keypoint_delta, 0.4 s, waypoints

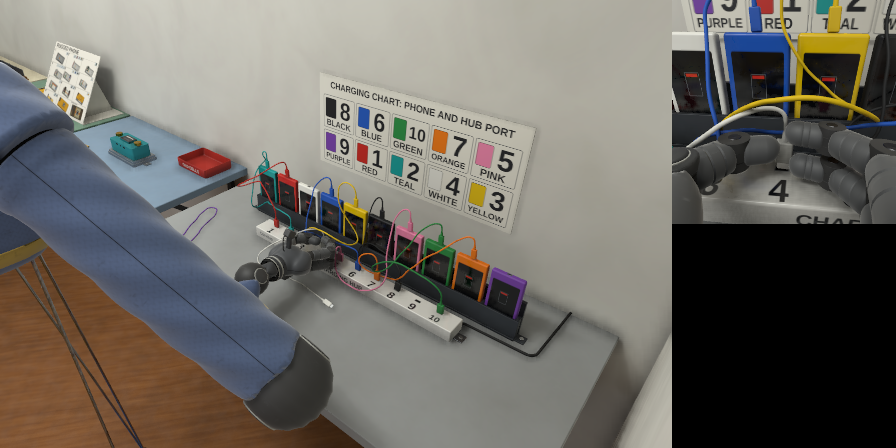R -29 747 1066, 58 17 79, 80 5 -60, 6, tips 0 -15 159, 15 10 161, -15 15 161. Base. Camera 1661, 0 54 84, 100 -1 0

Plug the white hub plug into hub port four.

R501502502505500497496500504t500510494i500492495m500489494 B500500500
